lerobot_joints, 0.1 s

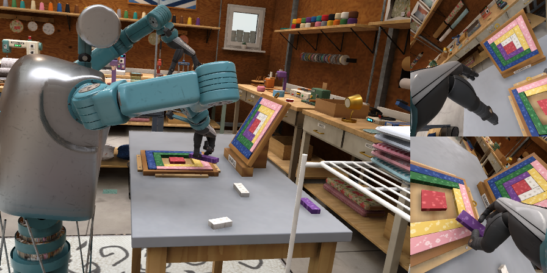R joints 128 43 -117 129 61 -54 73, 493 -113 56, -1 1 -100, 90 43 0, 12, tips 17 28 107, 18 64 108, 6 45 63. L joints 138 33 -80 103 89 -98 70, 510 114 312, 0 0 -100, -100 0 0, 96, tips 15 12 123, 21 -106 124, 4 -106 125. Torso joints 176. Base. Camera -106 -1160 411, 48 85 -23, 87 -48 8
{"right_j1.pos": 128.4, "right_j2.pos": 43.5, "right_j3.pos": -117.2, "right_j4.pos": 128.7, "right_j5.pos": 60.6, "right_j6.pos": -53.9, "right_j7.pos": 72.5, "right_grip.pos": 12, "right_thumb_x.pos": 17.3, "right_thumb_y.pos": 27.6, "right_thumb_z.pos": 107.1, "right_index_x.pos": 17.5, "right_index_y.pos": 64.3, "right_index_z.pos": 108.0, "right_middle_x.pos": 6.1, "right_middle_y.pos": 44.7, "right_middle_z.pos": 62.8, "left_j1.pos": 137.7, "left_j2.pos": 32.6, "left_j3.pos": -80.2, "left_j4.pos": 103.3, "left_j5.pos": 88.5, "left_j6.pos": -98.2, "left_j7.pos": 70.3, "left_grip.pos": 100, "left_thumb_x.pos": 15.2, "left_thumb_y.pos": 12.0, "left_thumb_z.pos": 123.1, "left_index_x.pos": 21.2, "left_index_y.pos": -105.7, "left_index_z.pos": 124.2, "left_middle_x.pos": 4.1, "left_middle_y.pos": -106.2, "left_middle_z.pos": 125.3, "t1.pos": 176.1, "forward.pos": 0.0, "left.pos": 0.0, "turn_left.pos": 0.0}

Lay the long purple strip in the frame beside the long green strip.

{"right_j1.pos": 127.3, "right_j2.pos": 40.1, "right_j3.pos": -115.9, "right_j4.pos": 126.5, "right_j5.pos": 63.9, "right_j6.pos": -48.8, "right_j7.pos": 64.5, "right_grip.pos": 0, "right_thumb_x.pos": 17.3, "right_thumb_y.pos": 32.6, "right_thumb_z.pos": 104.7, "right_index_x.pos": 18.7, "right_index_y.pos": 57.5, "right_index_z.pos": 105.0, "right_middle_x.pos": 6.1, "right_middle_y.pos": 44.7, "right_middle_z.pos": 62.7, "left_j1.pos": 137.7, "left_j2.pos": 32.6, "left_j3.pos": -80.2, "left_j4.pos": 103.3, "left_j5.pos": 88.5, "left_j6.pos": -98.2, "left_j7.pos": 70.3, "left_grip.pos": 100, "left_thumb_x.pos": 15.2, "left_thumb_y.pos": 12.0, "left_thumb_z.pos": 123.1, "left_index_x.pos": 21.2, "left_index_y.pos": -105.7, "left_index_z.pos": 124.2, "left_middle_x.pos": 4.1, "left_middle_y.pos": -106.2, "left_middle_z.pos": 125.3, "t1.pos": 176.1, "forward.pos": -0.1, "left.pos": -0.2, "turn_left.pos": 0.0}
